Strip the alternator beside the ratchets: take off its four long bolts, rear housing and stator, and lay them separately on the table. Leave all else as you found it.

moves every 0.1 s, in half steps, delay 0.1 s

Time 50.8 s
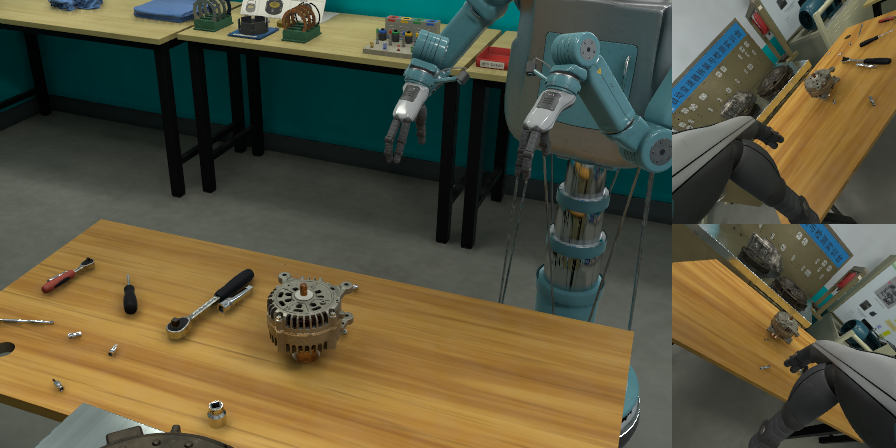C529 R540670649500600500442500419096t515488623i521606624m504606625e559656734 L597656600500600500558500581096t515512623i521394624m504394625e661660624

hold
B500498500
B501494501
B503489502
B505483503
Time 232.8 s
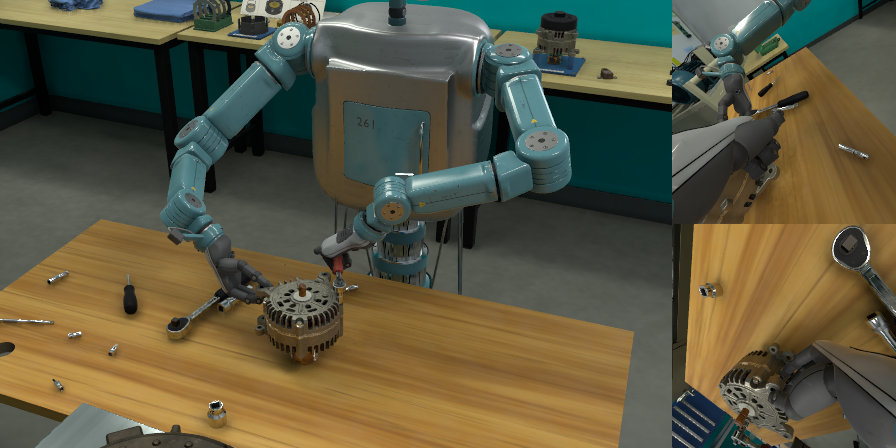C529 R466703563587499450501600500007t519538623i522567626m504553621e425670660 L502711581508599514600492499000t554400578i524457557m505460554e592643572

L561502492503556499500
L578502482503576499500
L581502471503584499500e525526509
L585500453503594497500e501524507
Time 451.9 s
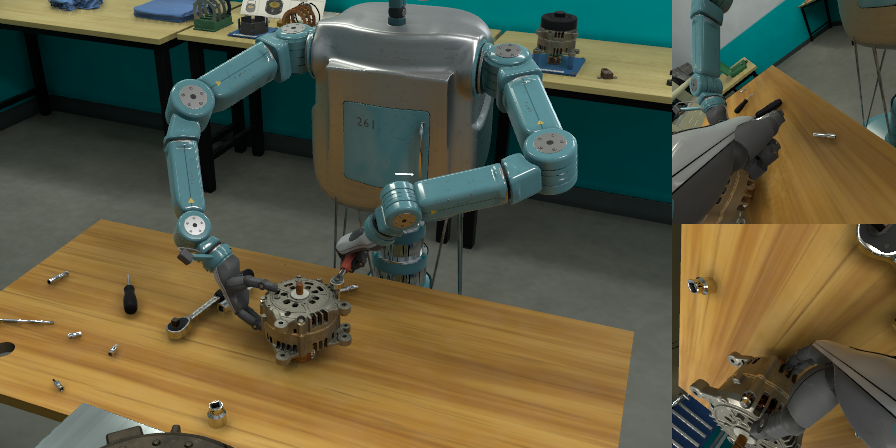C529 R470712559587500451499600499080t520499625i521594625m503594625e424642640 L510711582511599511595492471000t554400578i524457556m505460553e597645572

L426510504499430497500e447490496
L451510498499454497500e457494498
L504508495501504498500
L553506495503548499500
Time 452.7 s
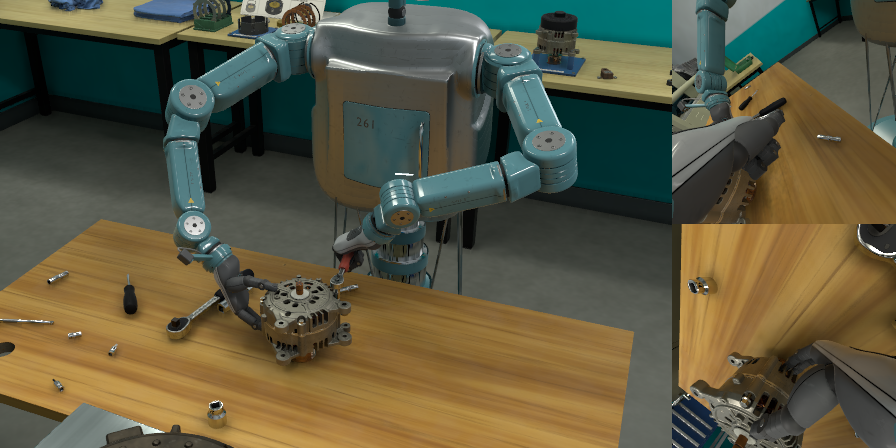C529 R470712559587500451499600499080t520499625i521594625m503594625e424642640 L513711581512599510592492462000t554400578i524457556m505460553e596643572

L578502428505602498500
L567502414505604498500
L548500412506596496500
L529500421506582496500
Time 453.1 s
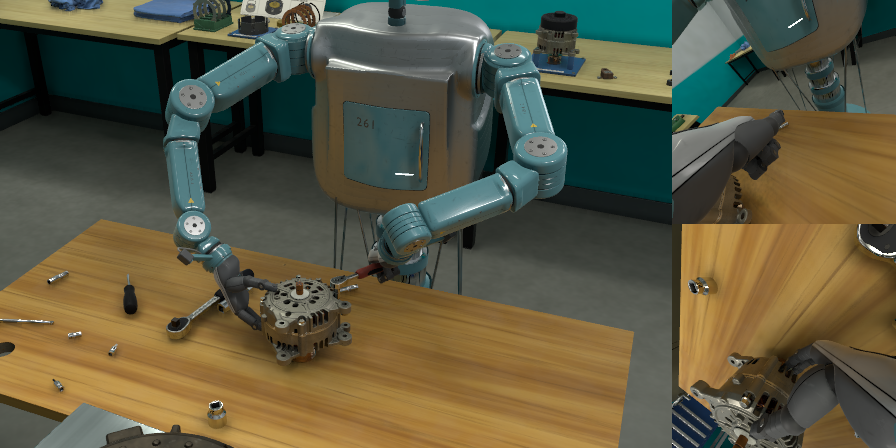C529 R470712559587500451499600499080t520499625i521594625m503594625e424642640 L529711566516599501545494411000t554400578i524457556m505460553e592646572

L510500463503538497500
L494502519499482497500e515494496
L478502563497438497500
L459502580499414497500
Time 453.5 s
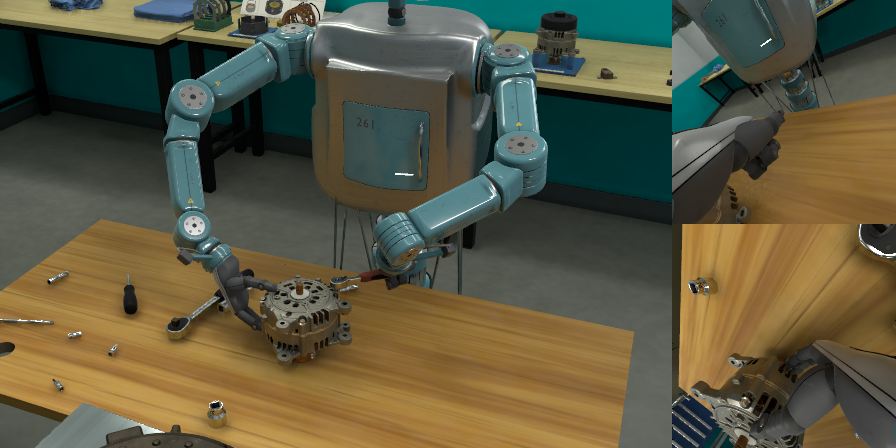C529 R470712559587500451499600499080t520499625i522594625m503594625e425642640 L530711563516599499534494406000t554400578i524457556m505460553e583645572

L439502582501402498500
L422502570499398497500e536500503
L414504555499402497500e505490498
L416506537500412500500e483486494
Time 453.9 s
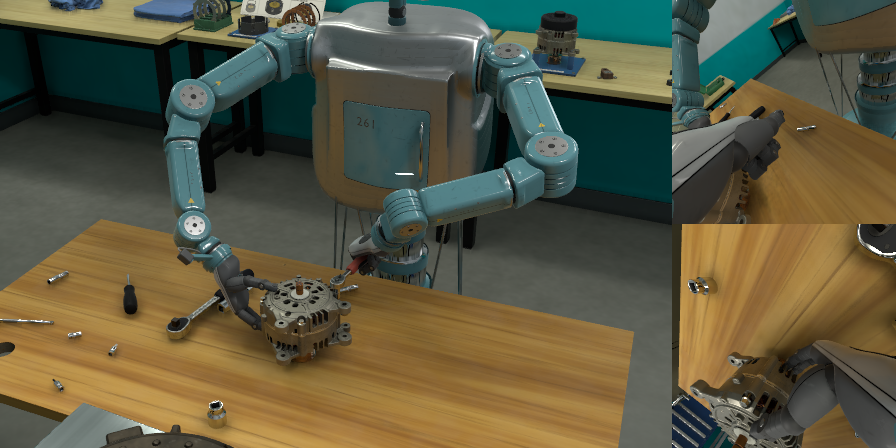C529 R470712559587500451499600499080t520499625i522594625m503594625e425642640 L517711579514599508586492450000t554400578i524457556m505460553e597646573

L418506520500420500500
L422506507500426500500
L435506497500440500500
L484506497501486498500
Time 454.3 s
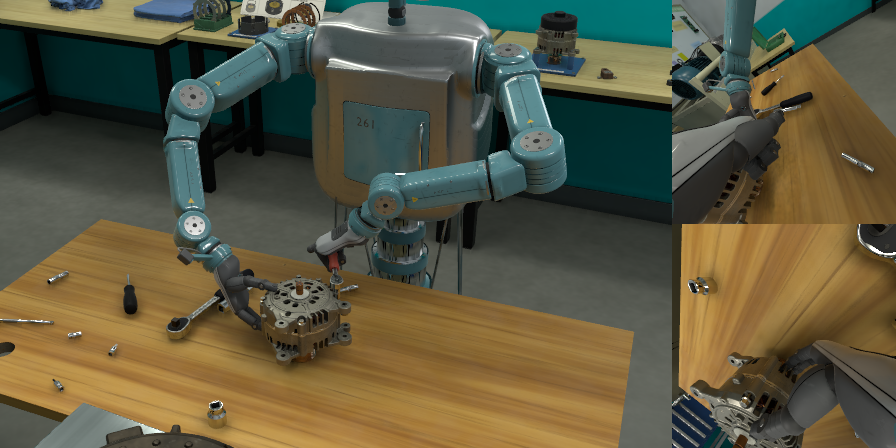C529 R470712559587500451499600499080t520499625i521594625m503594625e424642640 L499711584506599514600493505000t554400578i524457556m505460553e591644572

L538504498503536497500
L575504490503568497500
L582504480503578499500
L584502465504586500500e526528510
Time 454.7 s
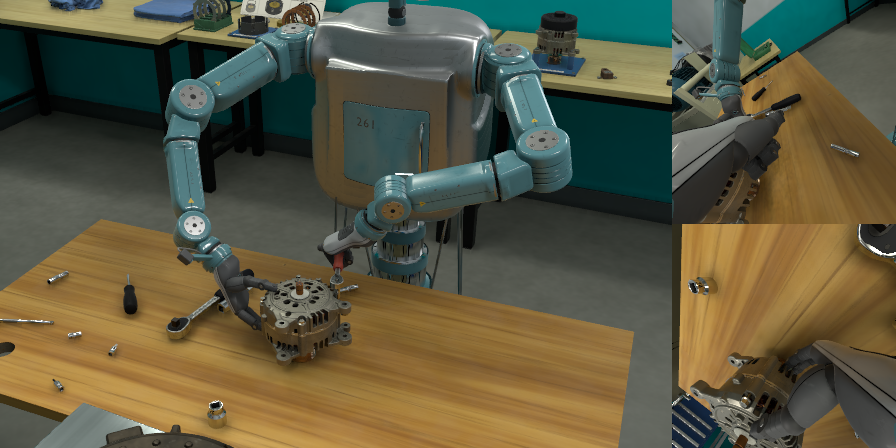C529 R470712559587500451499600499080t520499625i521594625m503594625e425642640 L507711583510599512598492480000t554400578i524457556m505460553e594643572

L586502451505594498500
L585502433505602498500
L572500418506604496500
L555500413506600496500
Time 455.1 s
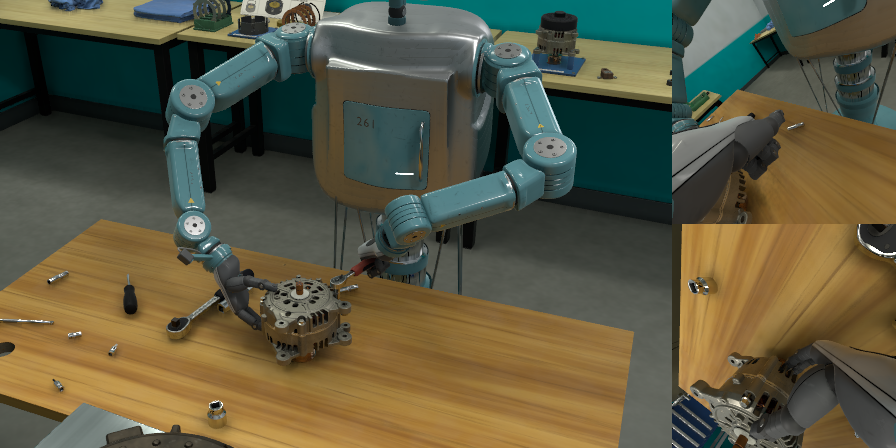C529 R470712559587500451499600499080t520499625i521594625m503594625e425642640 L525711572515599504564493424000t554400578i524457556m505460553e596647573

L534500419506586496500e397484500
L520502437505564498500e406482504
L508500467503534497500e443490505
L503500488502512496500
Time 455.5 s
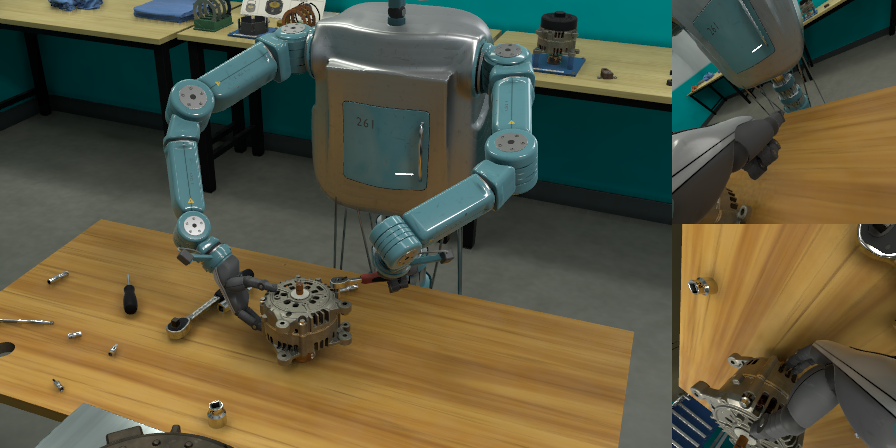C529 R470712559587500451499600499080t520499625i522594625m503594625e425642640 L531711557516599498516495401000t554400578i524457556m505460553e579644573

hold
hold
L497502527501474498500
L485500557499444497500
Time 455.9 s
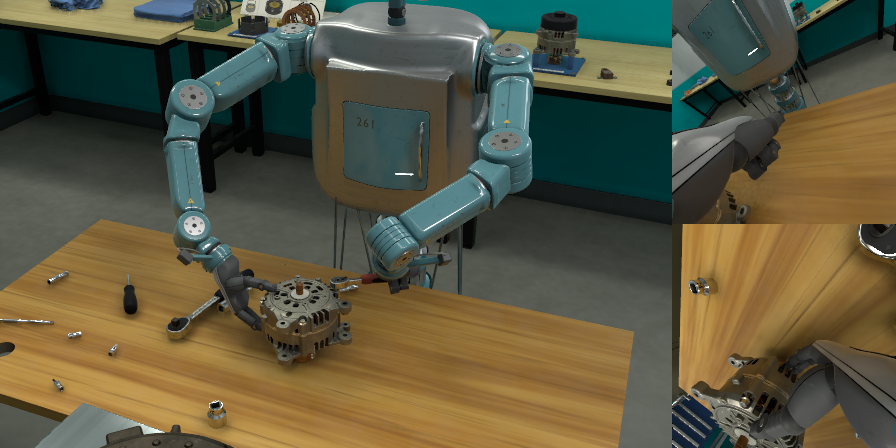C529 R470712559587500451499600499080t520499625i522594625m503594625e425642640 L531711557517599497515495401000t554400578i524457556m505460553e577644573

L469500578499420497500
L449502584499406497500e576506501
L431504581500400500500e554500502
L419504567500400500500e526494501
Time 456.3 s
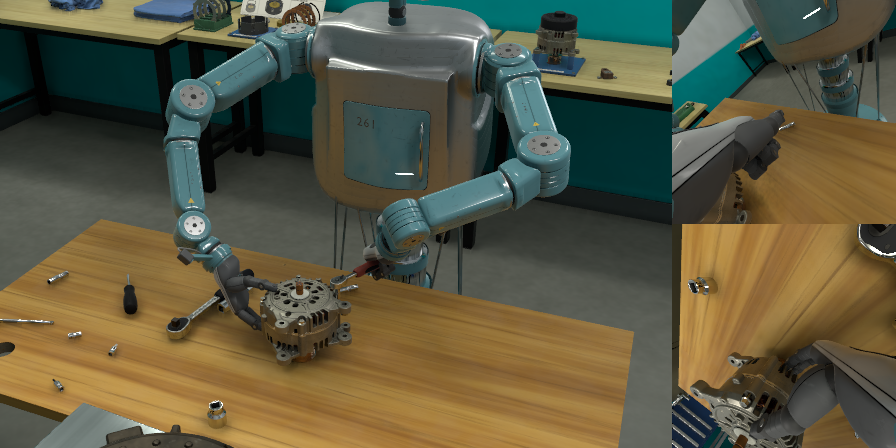C529 R470712559587500451499600499080t520499625i522594625m503594625e425642640 L524711574516599505568492427000t554400578i524457556m505460553e593646572

L415506547500406500500e497492497
L416506530500416500500e474488495
L420508517500424500500
L423508505500428500500
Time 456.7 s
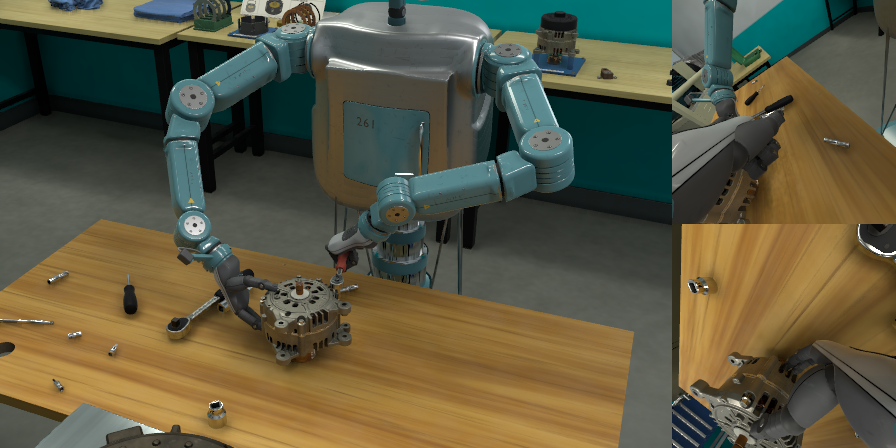C529 R470712559587500451499600499080t520499625i521594625m503594625e425642640 L506711583510599512598492484000t554400578i524457556m505460553e595643572

L450506499501452498500
L505506498503504499500
L554506496503550499500
L577506489503572499500
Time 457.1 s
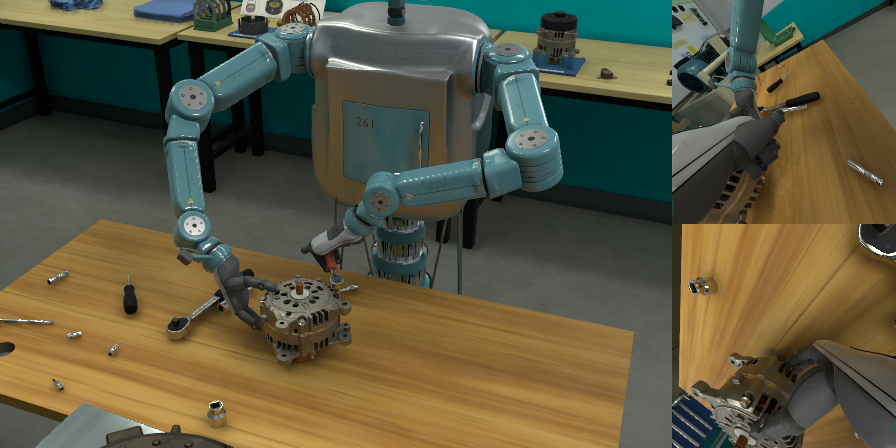C529 R470712559587500451499600499080t520499625i521594625m503594625e425642640 L501711584507599514600493502000t554400578i524457556m505460553e589642572

L580504479503578497500e534522507
L584504463505588498500e520532509
L586504445505598498500e494522504
L580504429505602498500e461508498
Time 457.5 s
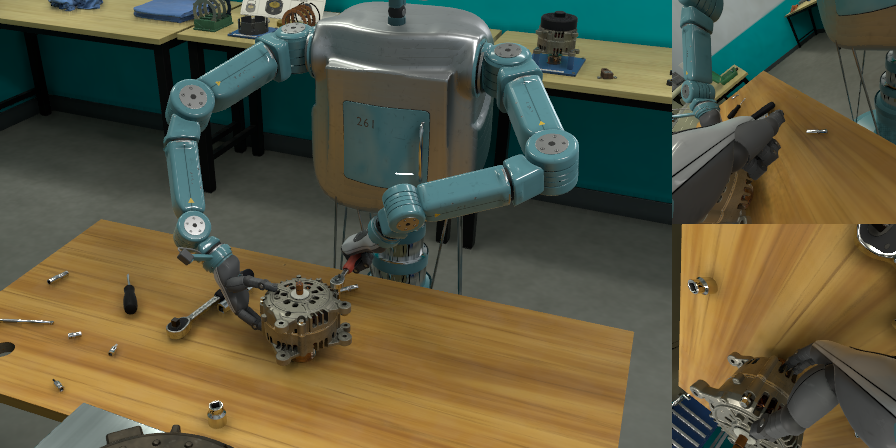C529 R470712559587500451499600499080t520499625i521594625m503594625e425642640 L518711579514599508584493447000t554400578i524457556m505460553e597645573

L566502416506604496500e427498496
L548502412506596496500e406494499
L528502423506580496500e396494506
Rm500482498 L512502464503538497500e443496505
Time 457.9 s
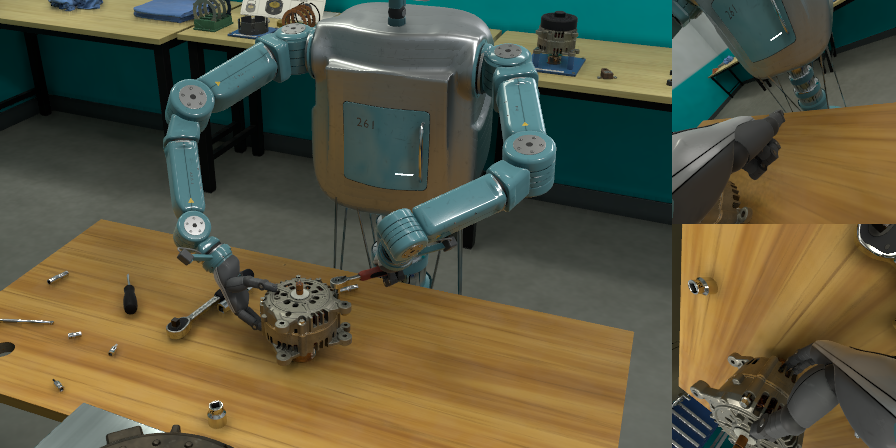C529 R470712559587500451499600499080t520499625i521594625m503594625e424642640 L530710562516599500531495405000t554400578i524457556m505460553e587645572

L496502518500484496500e513502499
L477504562497438497500e565508496
L457504581499412497500e579510500
L439504582501402498500e563506502
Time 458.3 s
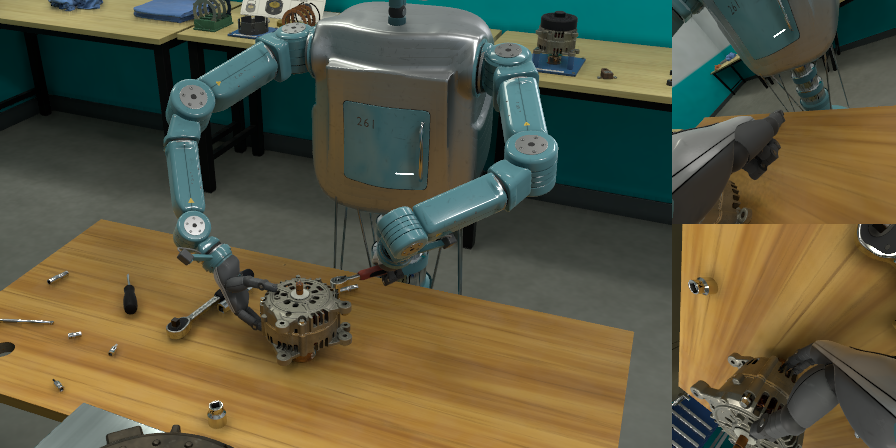C529 R470712559587500451499600499080t520499625i521594625m503594625e425642640 L528710567516599501548493412000t554400578i524457556m505460553e588645572

L422506572499398497500e537502501
L415506556499402497500e507496499
L413508538500410500500e484492497
L416508521500418500500e462490496
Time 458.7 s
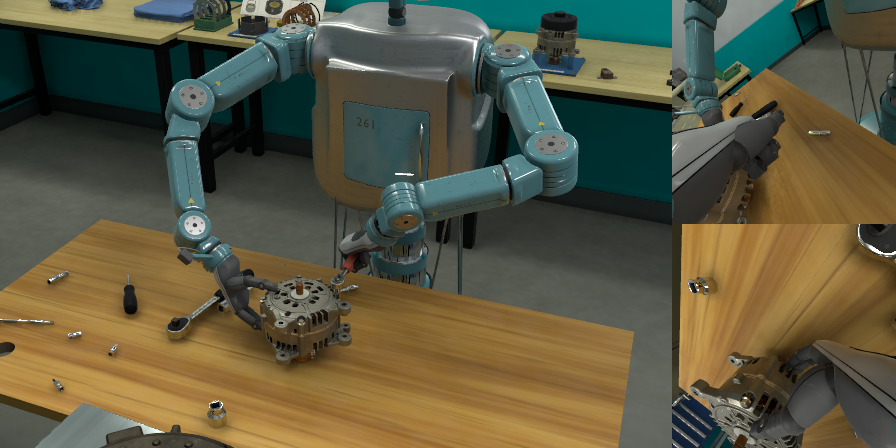C529 R470712559587500451499600499080t520499625i521594625m503594625e424642640 L512710582512599510593492465000t554400578i524457556m505460553e597645572

L422510509500426500500e451496498
L436508500501440498500e454502499
L488510497501488498500e487500499
L541508497503538499500
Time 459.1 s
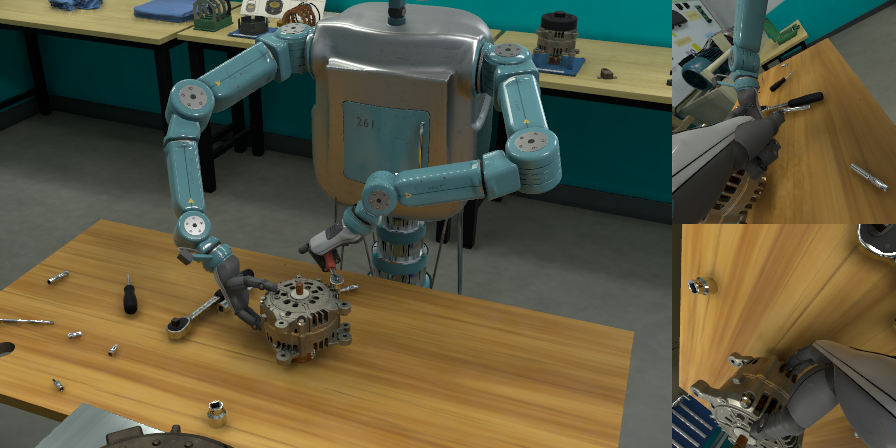C529 R470712559587500451499600499080t520499625i521594625m503594625e425642640 L497710584506599514599493512000t554400578i524457556m505460553e589644572

L575508490503568499500
L581506481503578497500e537516506
L582506469503584497500e524530511
L586506451505594498500
